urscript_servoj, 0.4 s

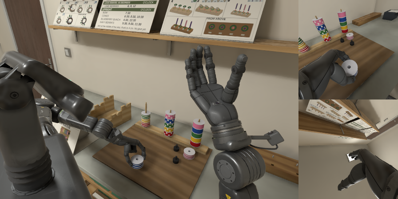R joints 53 14 -12 125 -94 21 -14, 366 -95 620, -7 7 99, 33 94 -5, 96, tips 15 -12 123, 21 106 124, 4 106 125, -13 107 122, -28 104 102. L joints 21 83 -38 138 45 -43 79, 361 227 75, 3 -46 -89, -100 -8 0, 52, tips 15 -14 124, 24 -81 125, 6 -81 125, -10 -41 59, -22 -41 53. Torso joints 303. Base. Camera 39 -307 692, 53 73 -43, 82 -58 2
servoj([0.9210, 0.2377, -0.2168, 2.1811, -1.6478, 0.3690, -0.2427]) # right
rq_move(0) # right
set_thumb([0.015, -0.012, 0.123]) # right
set_index([0.021, 0.106, 0.124]) # right
set_middle([0.004, 0.106, 0.125]) # right
set_ring([-0.013, 0.107, 0.122]) # right
set_little([-0.028, 0.104, 0.102]) # right
servoj([0.3702, 1.4462, -0.6714, 2.4042, 0.7906, -0.7588, 1.3785]) # left
rq_move(116) # left
set_thumb([0.015, -0.014, 0.124]) # left
set_index([0.024, -0.081, 0.125]) # left
set_middle([0.006, -0.081, 0.125]) # left
set_ring([-0.010, -0.041, 0.059]) # left
set_little([-0.022, -0.041, 0.053]) # left
set_torso([0.303])
set_base([0.000, 0.000, 0.0000])

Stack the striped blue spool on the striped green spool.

servoj([0.9212, 0.2376, -0.2175, 2.1810, -1.6498, 0.3691, -0.2414]) # right
servoj([0.4897, 1.4797, -0.5615, 2.3101, 0.9393, -0.9212, 1.4614]) # left
rq_move(155) # left
set_thumb([0.016, -0.026, 0.123]) # left
set_index([0.023, -0.075, 0.125]) # left
set_middle([0.006, -0.074, 0.124]) # left
set_ring([-0.010, -0.042, 0.056]) # left
set_little([-0.022, -0.042, 0.051]) # left
